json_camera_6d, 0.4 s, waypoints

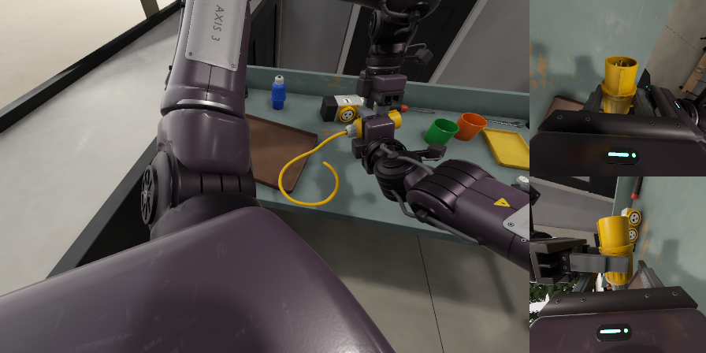R 236 -118 532, 7 -56 82, 24 81 54, 72. L 256 -118 533, 7 84 54, 7 54 -84, 50. Camera 503, 0 -62 -78
{"right": {"position": [0.236, -0.118, 0.532], "rotation": [0.969, -0.156, -0.191, 0.236, 0.811, 0.536], "gripper": 0.072}, "left": {"position": [0.256, -0.118, 0.533], "rotation": [0.995, -0.095, 0.019, 0.067, 0.535, -0.842], "gripper": 0.050}}

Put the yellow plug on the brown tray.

{"right": {"position": [0.231, -0.083, 0.477], "rotation": [0.969, -0.156, -0.192, 0.237, 0.810, 0.537], "gripper": 0.072}, "left": {"position": [0.247, -0.121, 0.537], "rotation": [0.995, -0.090, 0.031, 0.075, 0.546, -0.835], "gripper": 0.040}}
